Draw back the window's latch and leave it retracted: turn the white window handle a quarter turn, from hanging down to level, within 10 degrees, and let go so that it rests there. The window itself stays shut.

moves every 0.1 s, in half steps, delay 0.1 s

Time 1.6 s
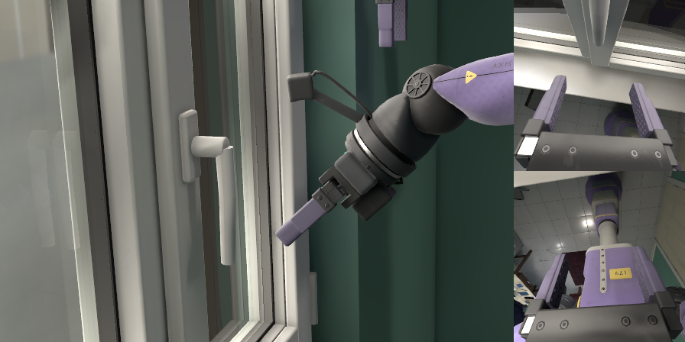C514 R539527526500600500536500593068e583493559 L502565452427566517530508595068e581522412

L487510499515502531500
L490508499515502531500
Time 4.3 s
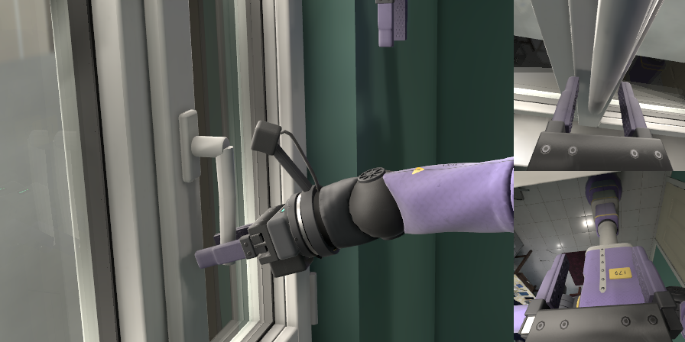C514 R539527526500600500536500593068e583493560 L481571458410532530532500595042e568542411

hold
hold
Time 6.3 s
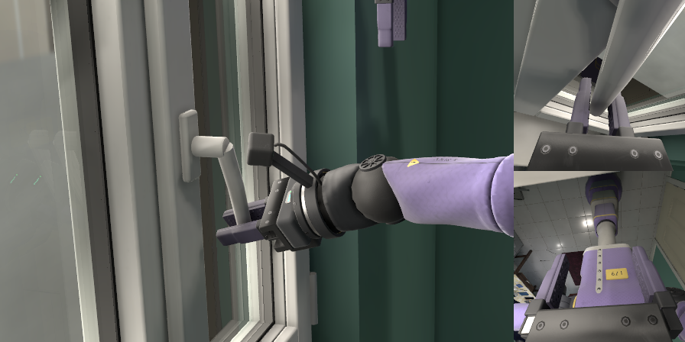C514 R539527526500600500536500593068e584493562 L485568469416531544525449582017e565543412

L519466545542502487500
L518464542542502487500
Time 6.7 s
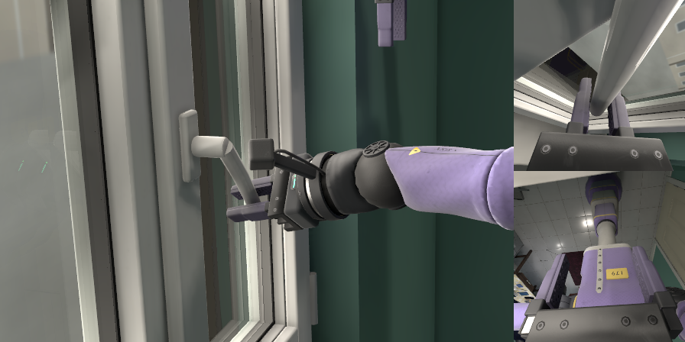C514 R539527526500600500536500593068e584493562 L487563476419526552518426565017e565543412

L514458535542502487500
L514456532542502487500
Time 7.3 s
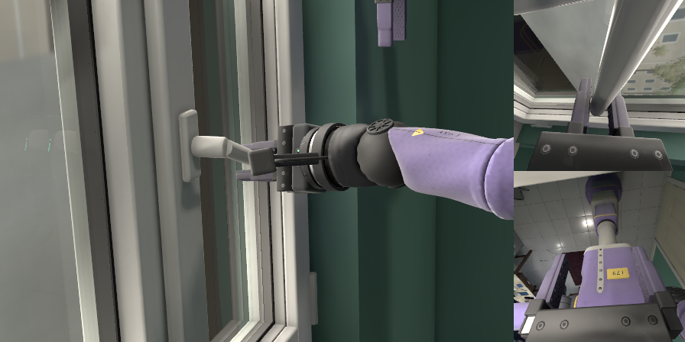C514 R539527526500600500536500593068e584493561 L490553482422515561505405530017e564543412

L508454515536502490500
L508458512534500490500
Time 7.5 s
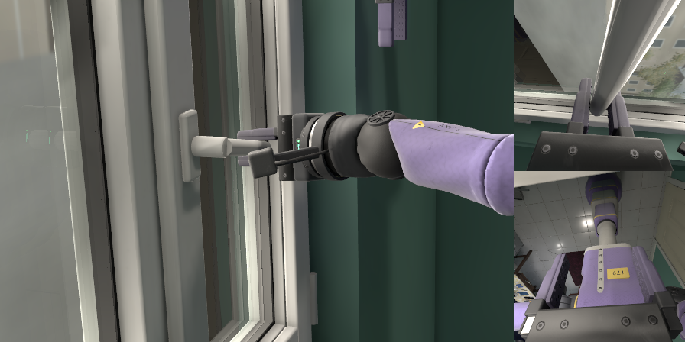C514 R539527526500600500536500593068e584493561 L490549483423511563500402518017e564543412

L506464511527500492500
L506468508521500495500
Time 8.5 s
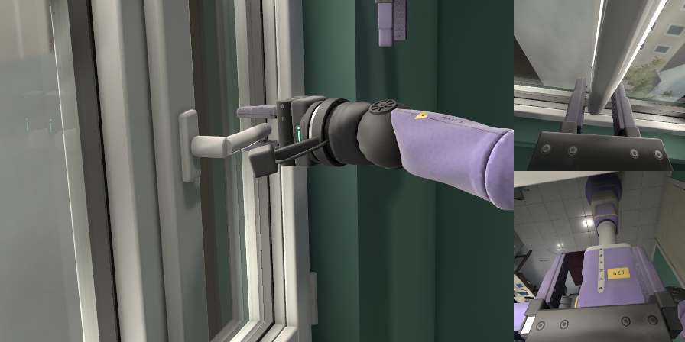C514 R539527526500600500536500593068e584492561 L491545484424506564497400505025e564543412

L501502496499500501528
L501502490
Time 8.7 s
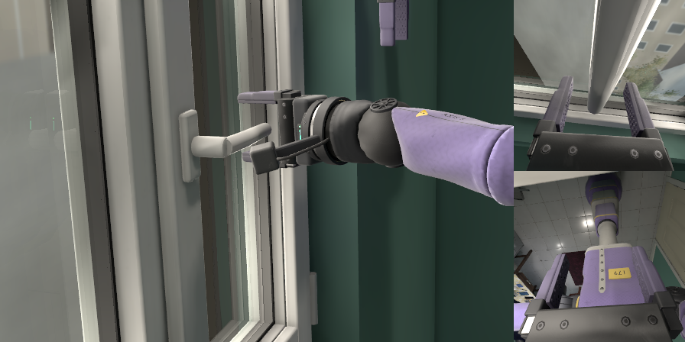C514 R539527527500600500536500593068e584493560 L491545485424506564497400507057e564543413

L512500487
L525496482
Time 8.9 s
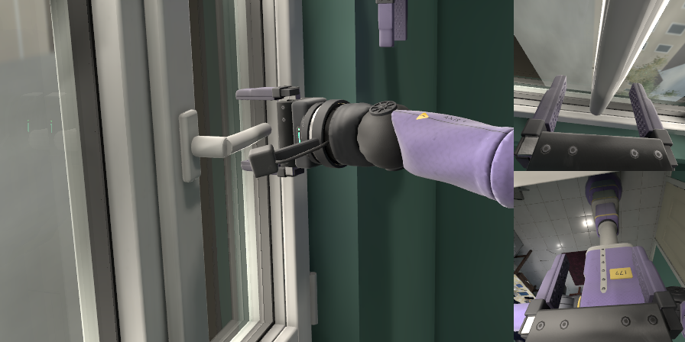C514 R539527526500600500536500593068e583493559 L491545484424506564497400507068e565543412

L541496473e548510487
L554498460e569504485
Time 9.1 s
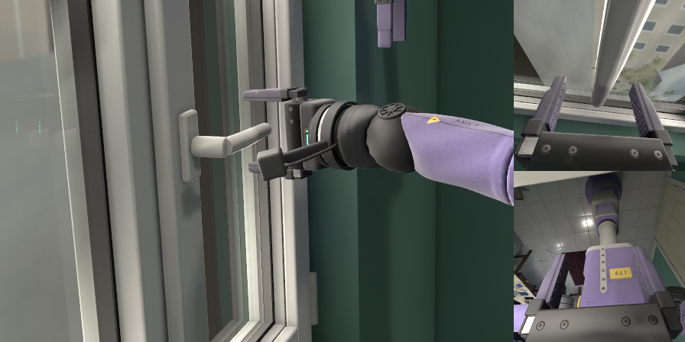C514 R539527526500600500536500593068e583493559 L494545481423506564497400507068e568544411

L556502451500500500500
L549506450
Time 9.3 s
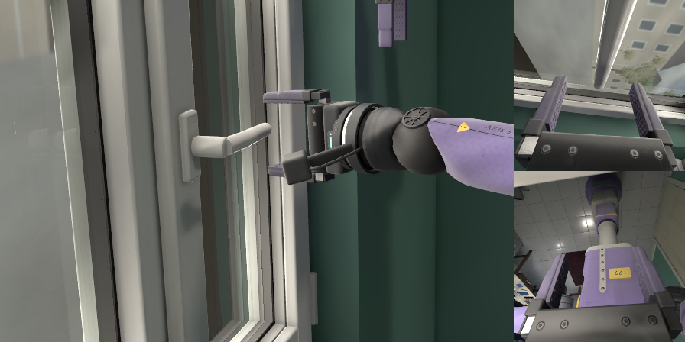C514 R539527526500600500536500593068e583493560 L500545476423506564497400506068e577545409

L534506458
L519506471
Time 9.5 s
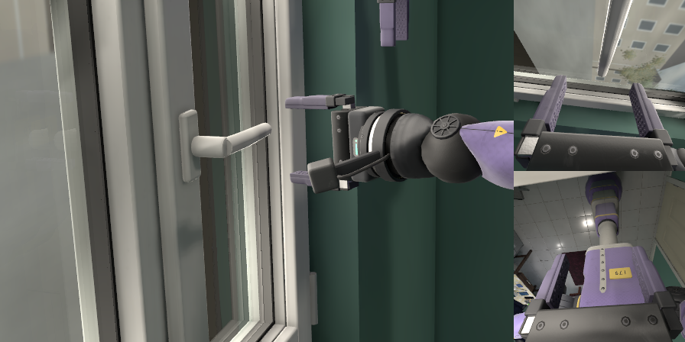C514 R539527526500600500536500593068e583493560 L504546471423506564497400506068e586541409

L509504487
hold
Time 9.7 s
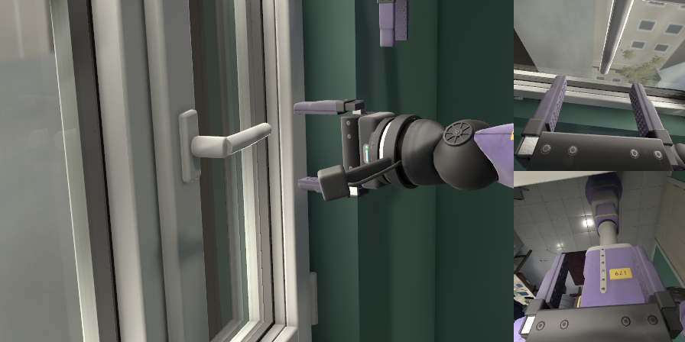C514 R539527526500600500536500593068e583493559 L506547467423506564497400506068e590538409

hold
hold
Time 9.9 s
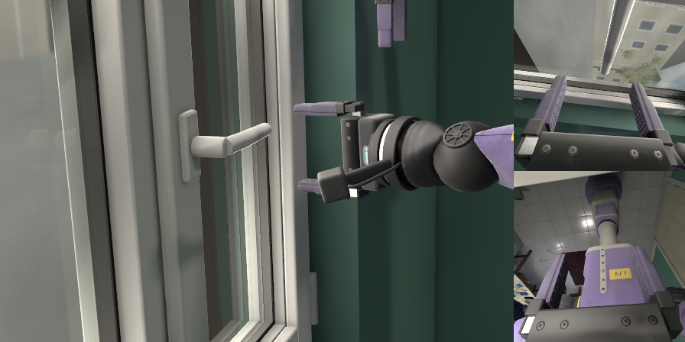C514 R539527526500600500536500593068e583493559 L506547467423507564497400507068e591538409

hold
hold
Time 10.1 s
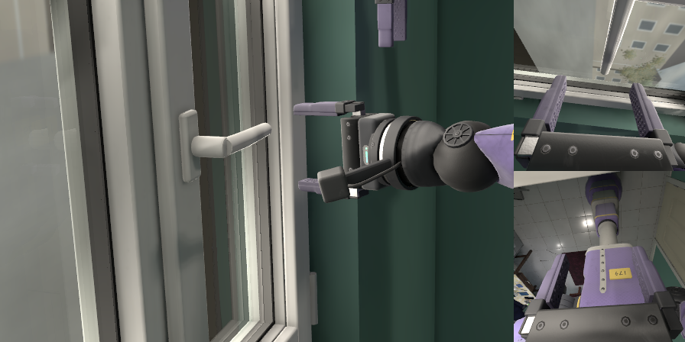C514 R539527526500600500536500593068e583493560 L506547467423507564497400507068e591538409

hold
hold
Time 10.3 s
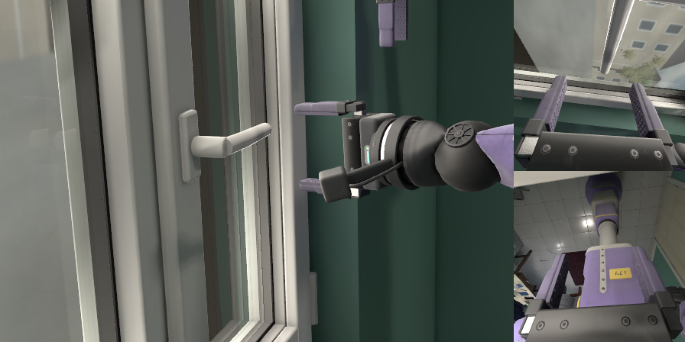C514 R539527526500600500536500593068e583493560 L506547467423506564497400507068e591538409

hold
hold
hold
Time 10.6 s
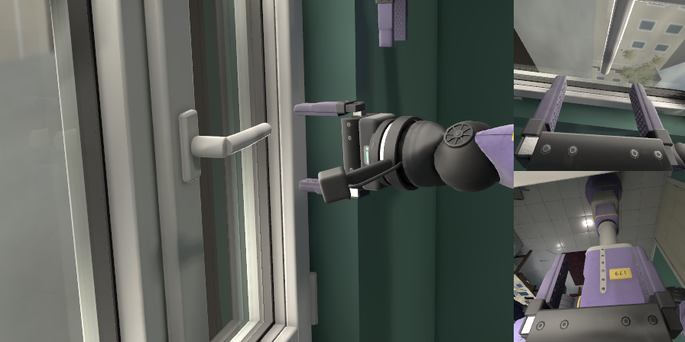C514 R539527526500600500536500593068e583493560 L506547467423507564497400507068e591538409

hold
hold
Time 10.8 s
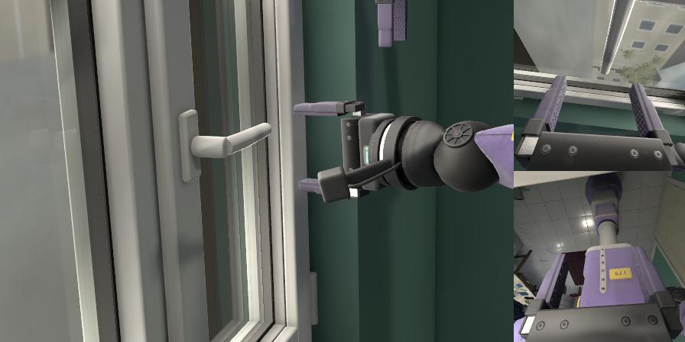C514 R539527526500600500536500593068e583493560 L506547467423507564497400507068e591538409

hold
hold
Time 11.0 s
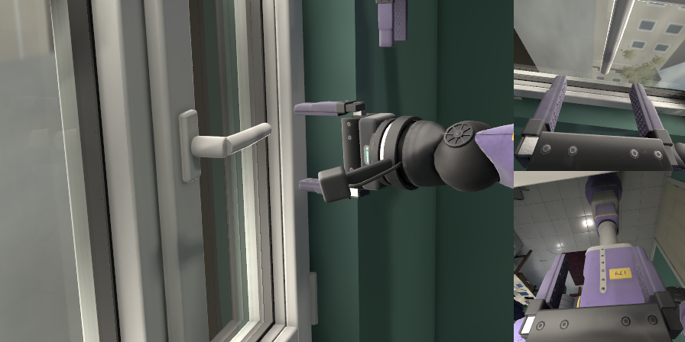C514 R539527526500600500536500593068e583493560 L506547467423507564497400507068e591538409

hold
hold
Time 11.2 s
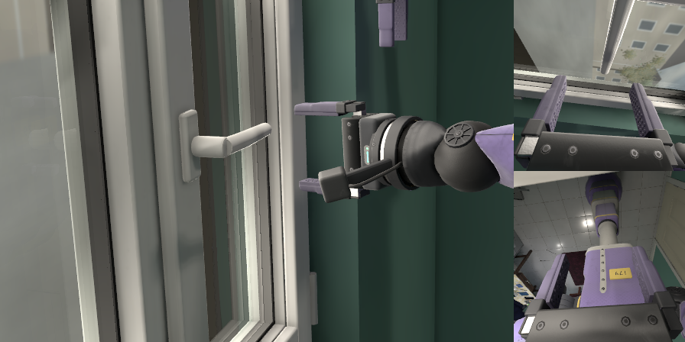C514 R539527526500600500536500593068e583493560 L506547467423507564497400507068e591538409

done
